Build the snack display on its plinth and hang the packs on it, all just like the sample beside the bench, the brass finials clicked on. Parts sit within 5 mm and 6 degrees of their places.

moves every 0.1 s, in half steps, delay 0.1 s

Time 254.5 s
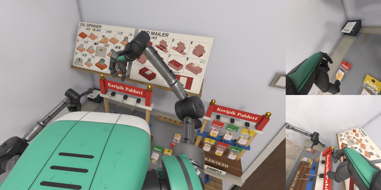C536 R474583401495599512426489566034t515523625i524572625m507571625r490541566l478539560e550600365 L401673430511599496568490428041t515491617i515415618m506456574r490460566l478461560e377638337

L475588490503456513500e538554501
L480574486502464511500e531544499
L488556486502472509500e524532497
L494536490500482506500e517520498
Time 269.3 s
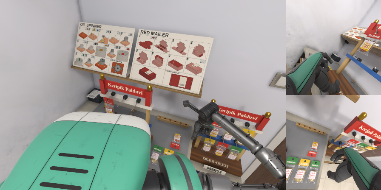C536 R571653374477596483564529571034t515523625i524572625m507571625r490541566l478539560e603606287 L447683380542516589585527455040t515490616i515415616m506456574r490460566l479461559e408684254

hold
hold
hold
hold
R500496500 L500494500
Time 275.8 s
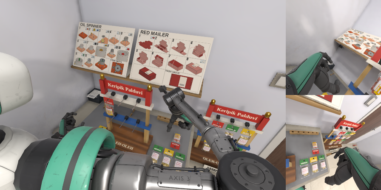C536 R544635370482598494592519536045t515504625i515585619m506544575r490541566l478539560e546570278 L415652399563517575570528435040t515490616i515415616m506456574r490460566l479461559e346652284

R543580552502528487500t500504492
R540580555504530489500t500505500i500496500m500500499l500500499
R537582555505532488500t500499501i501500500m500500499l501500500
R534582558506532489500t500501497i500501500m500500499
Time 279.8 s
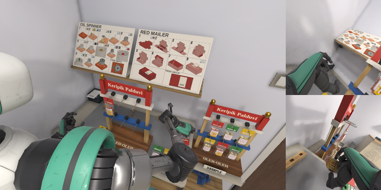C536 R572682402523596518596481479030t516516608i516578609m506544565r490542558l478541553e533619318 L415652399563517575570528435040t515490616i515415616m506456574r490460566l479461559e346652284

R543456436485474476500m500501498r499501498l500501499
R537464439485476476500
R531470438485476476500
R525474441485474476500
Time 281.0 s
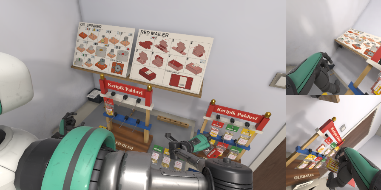C536 R584665366564575515564437543031t516516608i516578609m506545563r490543556l478542551e548588287 L415652399563517575570528435040t515490616i515415616m506456574r490460566l479461559e346652284

R473496466487474476500
R467496468487474476500
R462496472487474476500
R458498473487472476500
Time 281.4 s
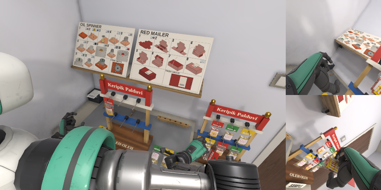C536 R578664359573565522542432560031t516516608i516578609m506545563r490543556l478542551e548582284 L415652399563517575570528435040t515490616i515415616m506456574r490460566l479461559e346652284

R452500478489472478500
R447500482489472478500
R444502485489472475500
R438504487490472477500
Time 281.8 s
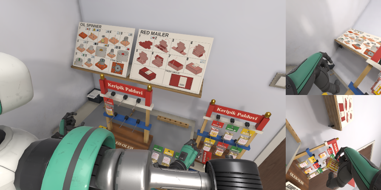C536 R567663355578554532516433572031t516516608i516578609m506545563r490543556l478542551e548581284 L415652399563517575570528435040t515490616i515415616m506456574r490460566l479461559e346652284

R432504493489472478500
R428504497489472478500
R425506499489472478500
R422506505489472478500
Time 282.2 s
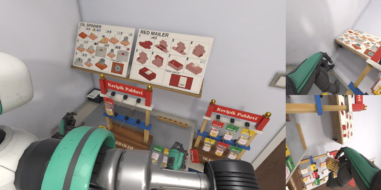C536 R552664354578543545489439578031t516516608i516578609m506545563r490543556l478542551e548583284 L415652399563517575570528435040t515490616i515415616m506456574r490460566l479461559e346652284

R417508509489470478500
R413510513490470479500
R411510517492470478500
R406512521492470478500
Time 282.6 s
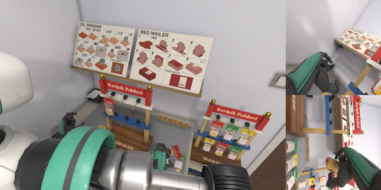C536 R534666356574534558463449578031t516516608i516578609m506545563r490543556l478542551e548589284 L415652399563517575570528435040t515490616i515415616m506456574r490460566l479461559e346652284

R403512526490470479500
R402512530489470478500
R401514536490470479500
R401516539489470481500
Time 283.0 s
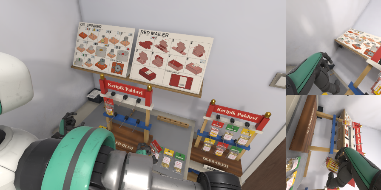C536 R512668362565527571439464570031t516516608i516578609m506545563r490543556l478542551e546598284 L415652399563517575570528435040t515490616i515415616m506456574r490460566l479461559e346652284

R404516542489470481500e487546519
R403518545490472482500e487548525
R406518550490472482500
R410520555490472482500
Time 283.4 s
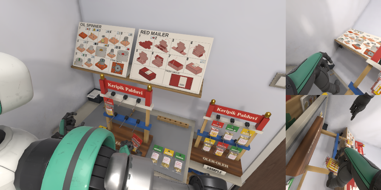C536 R491672372554524581421479558031t516516608i516578609m506545563r490543556l478542551e544609288 L415652399563517575570528435040t515490616i515415616m506456574r490460566l479461559e346652284

R418520561490472482500
R429520565489472481500
R454516556491478484500
R480512541494484490500
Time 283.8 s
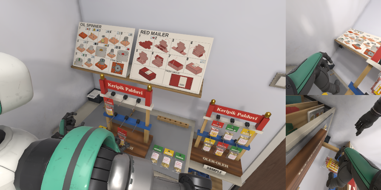C536 R473676385541523589410495543031t516516608i516578608m506545563r490543556l478542551e539619294 L415652399563517575570528435040t515490616i515415616m506456574r490460566l479461559e346652284

R496506522
R501500507497496500500
hold
hold
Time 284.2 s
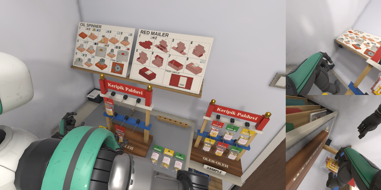C536 R472677390536524590407499538031t516516608i516578608m506545563r490543556l478542551e538620297 L415652399563517575570528435040t515490616i515415616m506456574r490460566l479461559e346652284

R500500503502500499500
R498500504505500496500
R497500503506500495500
R498500501505502493500
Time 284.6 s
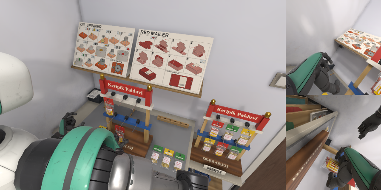C536 R472677390537521591407500537031t516516608i516578608m506545563r490543556l478542551e538621297 L415652399563517575570528435040t515490616i515415616m506456574r490460566l479461559e346652284

R501500507
R505502512t499507499
R506502516
R507504517
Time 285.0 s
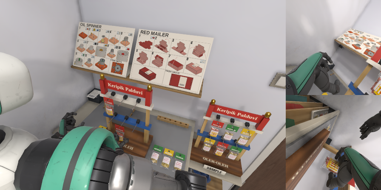C536 R472677392538519591408502538031t516516608i516578609m506545563r490543556l478542551e537622298 L415652399563517575570528435040t515490616i515415616m506456574r490460566l479461559e346652284

R509504519
R508502522
R508502522
R507502520
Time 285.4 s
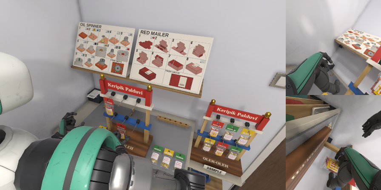C536 R474678396538519591408502538031t515516608i516578609m506545563r490543556l478542551e537623299 L415652399563517575570528435040t515490616i515415616m506456574r490460566l479461559e346652284

R506500516
R505500512
hold
R501500502
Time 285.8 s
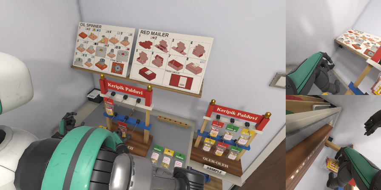C536 R475678399538519591408502538031t515516608i516578609m506545563r490543556l478542551e536623301 L415652399563517575570528435040t515490616i515415616m506456574r490460566l479461559e346652284

hold
hold
R500500500500496503500
R499502498
R499504498500496503500
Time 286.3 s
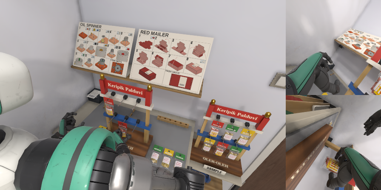C536 R475678399536519591407501537031t515516608i516578609m506545563r490543556l478542551e536623300 L415652399563517575570528435040t515490616i515415616m506456574r490460566l479461559e346652284

R499506498t501505499i501495499
R502504499500500500500t500502500i500498500
Rt500499501i500500501
Rt499498502i499501502
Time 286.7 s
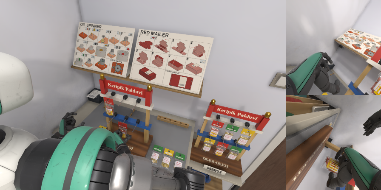C536 R475679399535520592407500536031t515516608i516578609m506545563r490543556l478542551e536623300 L415652399563517575570528435040t515490616i515415616m506456574r490460566l479461559e346652284

Rt499498504i499503504
Rt500496506i500505507m500499502r500499502l500499501
Rt500496505i500505506m500499506r500497503l500498503
Rr500498506l501498505
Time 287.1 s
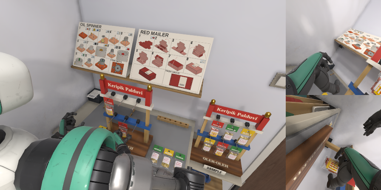C536 R475679399535520591407500536036t515512614i515583615m506544564r490542557l478541552e536623300 L415652399563517575570528435040t515490616i515415616m506456574r490460566l479461559e346652284

Rt500498502m500500506r500499505l501499503
Rm500500506r500499504
Rm500500505r500499503l500500502
Rr500500502l500500503
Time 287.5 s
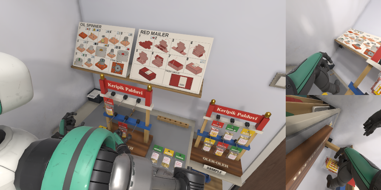C536 R475679399535520591407500536040t515509616i515585617m506543572r490540563l478540556e536623300 L415652399563517575570528435040t515490616i515415616m506456574r490460566l479461559e346652284

Rr500500502l500500502
Rm500500501l501500502
Rr500500501
hold
Rl500499501
R497498497t500500499 L500498500
R491494481 L502490506503506503500
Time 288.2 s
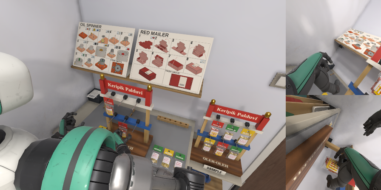C536 R475679399535520591407500536040t515509616i515585617m506544574r490540566l479539559e536623300 L415652399563517575570528435040t515490616i515415616m506456574r490460566l479461559e346652284

R486490462e508488491 L508478515505514506500
R484486445e511484485 L521454533507520502500
R491482438500500503500 L532434552510526496500t500502503i500497505
R528478441502500509500 L540440564510532494500t500506507i500495509
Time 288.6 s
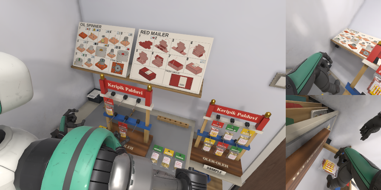C536 R473677392535520592407500536040t515510615i515585617m506544574r490540566l478539560e538621298 L418646402569516570564532430040t515490616i515415616m506456574r490460566l479461559e344652289

R568468451508502512500 L540456566509534495500t500512508i500489508
R591468458508502512500 L533486559507536499500t501515505i500488504
R599474461508502512500 L524512548507536505500t500513502i500488500e508502549
R602476464509500511500 L513534536508536509500t501508500
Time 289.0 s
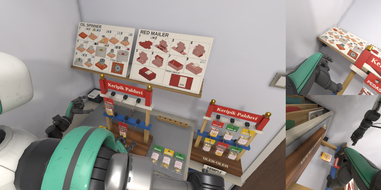C536 R484672380534519592407492536040t515510615i515585617m506544574r490540566l478539560e544607290 L427637415585509551546535418058t515503624i515403625m506456574r490460566l479461559e343654307

R602478464509500511500 L505546524511534512500t499504499
R597472465505500512500 L502554517510532515500t500501500e524504519
R589464468499498514500 L499558514510532518500e502498536
R559462480496498514500 L494558511510530521500e495494539
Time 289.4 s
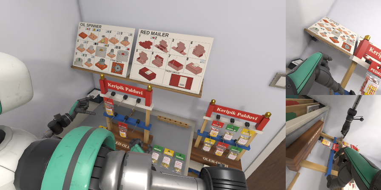C536 R506666372532518593408482535040t515510615i515585617m506544574r490540566l478539560e547590285 L429646420595514529520544413069t515511623i515397625m506456574r490460566l479461559e351656311

R527468492492498512500 L492558507511528522500
R508480501 L493554504513528524500
L491552502513528524500
L493550501513528524500
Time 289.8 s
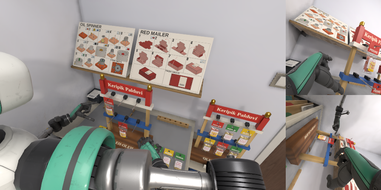C536 R514660369528524593409476534040t515509615i515585617m506544574r490540566l478539560e547579283 L428659421596527510494553416069t515510624i515397625m506456574r490460566l479461559e349654320

L494548500514528522500
L494544500515526524500
L492542499515524524500
L492540497515526524500
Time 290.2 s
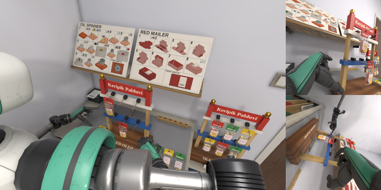C536 R514660370529524593409476534040t515509615i515585617m506544574r490540566l478539560e547579283 L426670420590542494468559426069t515510624i515397625m506456574r490460566l479461559e348651330

L493536495515526524500
L493534498517524525500
L495532497517524525500
L495530497515526524500
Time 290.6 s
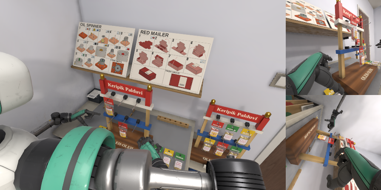C536 R514660370529524593409476534040t515509615i515585617m506544574r490540566l478539560e547579283 L424679419579559484444559442069t515510624i515397625m506456574r490460566l479461559e347647339

L495528497517526522500
L495524497517524522500
L496522495518524524500
L496522495518524524500
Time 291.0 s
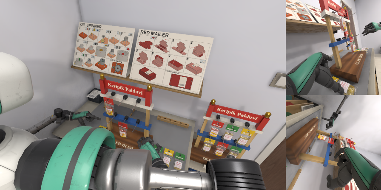C536 R514660370529524593409476534040t515509615i515585617m506544574r490540566l478539560e547579283 L423686418564574479425554461069t515510624i515397625m506456574r490460566l479461559e348642346

L496520493517524522500
L498516494517524522500
L496514495518526524500
L497512497517526522500
